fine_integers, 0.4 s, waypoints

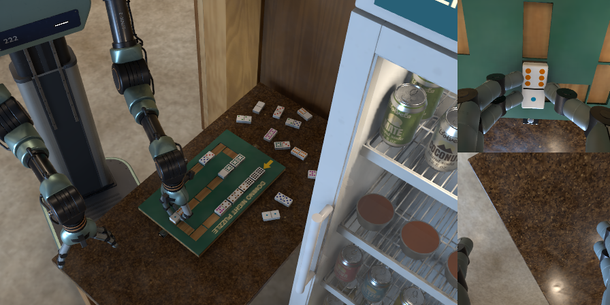R 580 -108 110, 0 0 -100, 0 100 0, 126, tips 0 -75 146, 12 74 147, -12 74 147. L 543 174 39, 0 0 -100, 93 36 0, 21, tips 0 20 146, 12 -18 147, -12 -19 147. Base. Camera 1370 -104 1398, -55 30 -78, 48 88 0
57980,-10776,11039,-9,-31397,11,12610,0,-7491,14557,1152,7366,14673,-1152,7366,14673,54275,17446,3932,17821,25832,46,2112,0,1967,14560,1152,-1847,14691,-1151,-1864,14673,0,0,0

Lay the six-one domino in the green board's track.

57990,-10800,11020,-7,-31385,15,12610,0,-7487,14559,1151,7360,14675,-1152,7360,14675,54336,17435,3314,17811,25825,64,2757,0,2377,14582,1151,-2214,14704,-1152,-2242,14679,9,4,-1
